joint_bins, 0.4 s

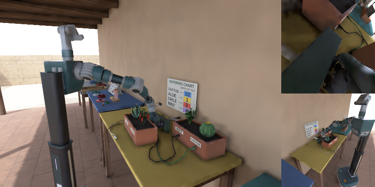R joints 58 59 -97 59 -107 69 -38, 451 -526 24, 15 14 -98, -65 -73 -21, 1, tips 17 35 106, 19 57 107, 6 45 63, -10 43 56, -22 42 51. Torso joints 891. Base. Camera -773 -872 626, 91 36 -23, 37 -93 -1

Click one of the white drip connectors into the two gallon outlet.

126 128 128 126 129 125 126 1 128 128 128 128 128 128 128 128 128 128 128 128 128 128 128 128 128 128 128
